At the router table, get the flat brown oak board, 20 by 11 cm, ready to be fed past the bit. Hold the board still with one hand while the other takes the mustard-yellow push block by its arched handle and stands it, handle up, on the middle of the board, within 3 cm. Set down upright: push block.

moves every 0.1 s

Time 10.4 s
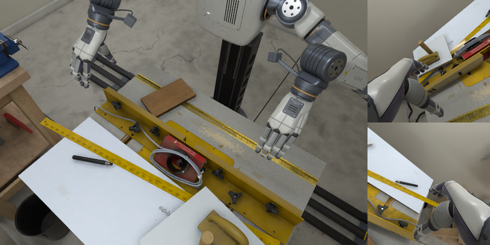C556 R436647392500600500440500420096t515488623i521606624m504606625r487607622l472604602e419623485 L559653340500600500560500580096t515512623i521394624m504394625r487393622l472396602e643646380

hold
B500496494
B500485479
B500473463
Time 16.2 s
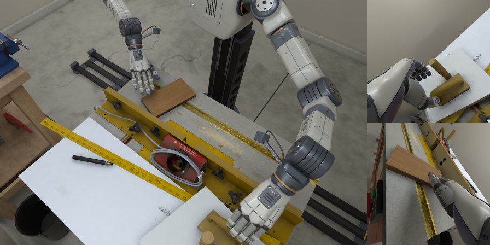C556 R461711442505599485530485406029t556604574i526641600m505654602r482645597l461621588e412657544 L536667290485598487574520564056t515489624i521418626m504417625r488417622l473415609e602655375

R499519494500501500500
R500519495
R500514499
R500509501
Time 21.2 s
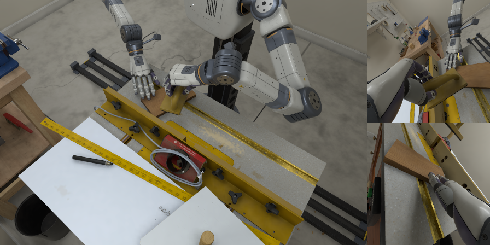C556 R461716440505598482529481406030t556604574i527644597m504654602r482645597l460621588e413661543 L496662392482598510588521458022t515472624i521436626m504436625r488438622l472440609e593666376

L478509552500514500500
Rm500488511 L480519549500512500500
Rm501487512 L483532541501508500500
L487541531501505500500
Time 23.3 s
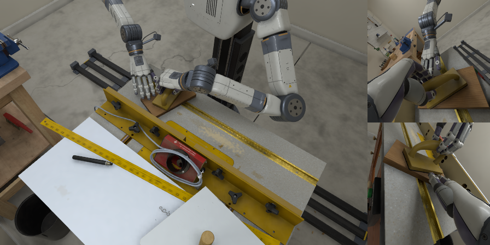C556 R461716439505598482529481406030t556604574i527644597m504653602r482645597l460621588e413661543 L487691414481597516579525444021t515472624i520435626m504436625r488438622l472440609e588682385

Rm500488513
hold
Rm501488512
Rm500485514l500502497
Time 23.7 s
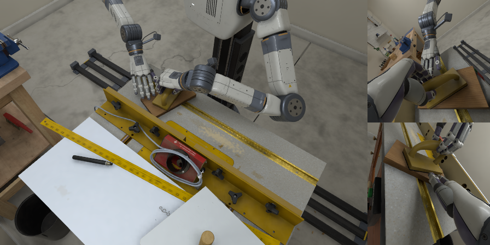C556 R461716440505598482529481406030t556604574i527644597m504653603r482645597l460621588e413661543 L487691414482597516580524444022t515472624i520435626m504436625r488438622l472440609e588682385

Rm501484514 L499500499
Rm501487512 Lt500480494i500513496
L499501499t500491498i500506499m500502500r500501500
Rm501489510 Lt500501500i500499500m500499500r500499500
Lt500503500i500497500m500497500r500497500l500497500
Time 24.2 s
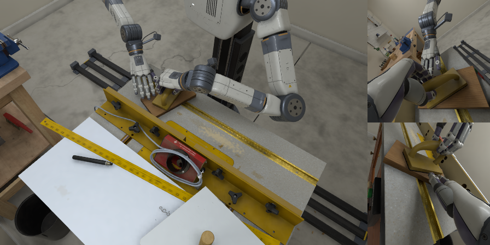C556 R461716440505598482529481406030t556604574i527644597m504653603r482645597l461621588e413661543 L487691414482597516580524444024t515474624i520434626m504436626r487437622l472440609e588682385

Rm500489510 Lt500504500i500496500m500495500r500495500l500495500
L500499500t500512500i500487499m500487500r500489500l500483500
Rm500489510 L500498500t500517500i500482499m500485500r500484500l499479501
R498500502 L501493499t500514500i500486500m500485500l499482500
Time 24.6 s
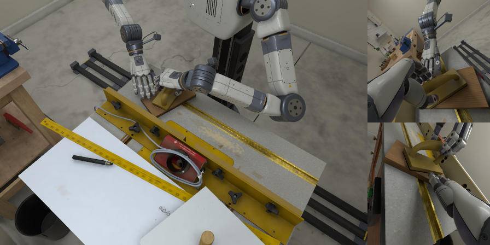C556 R461716440505598482529481406030t556604574i527644597m504653602r482645597l461621588e413661543 L487691414482597516580524444051t515487624i520419625m504422625r487424622l471420611e588682385

R497493503 L502488497t500507500r500488500l501489499
R494482504503503500500 L504476495
R491471505502506500500m500494506 L507465493
R486464505501510501500m500500501 L512457489
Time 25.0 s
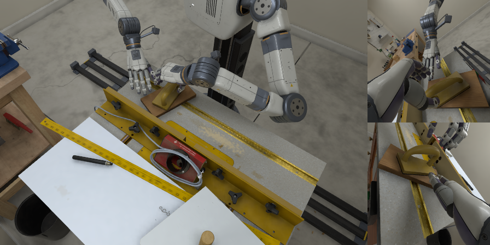C556 R458707441504599484524483404025t556604574i527644597m505643612r482645597l461621588e412657545 L489679411482597516580524444060t515491624i520416626m504416626r487415622l473414609e587678382

R483465505501514501500m500507494 L516456485
R480470505501515501500m500509491 L519457481
R477474506501515500500 L520461479
R479479505500512500500m500504495 L517470482
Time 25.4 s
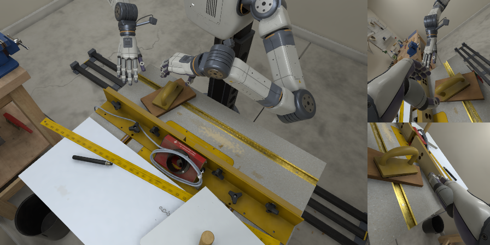C556 R449695443500599484504484401029t556604574i527644597m505652603r482645597l461621588e411652549 L497663404481597516580524445060t515491624i520416626m504416626r487415622l473414609e590669377

R483483504500508500500m500502498 L513479486
R490491502500504501500 L507488492
R495496501 L503495496
R499500500
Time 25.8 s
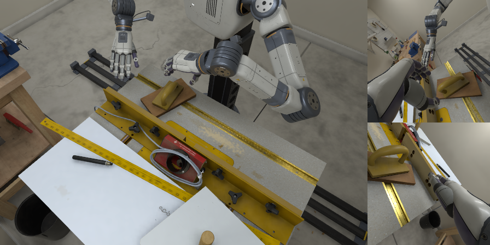C556 R446692444498599484499484401030t556604574i527644597m505654602r482645597l461621588e411649551 L500658401482597516580524444060t515491624i520416626m504416626r487415622l473414609e592666375

hold
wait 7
Rl500499500
hold
hold
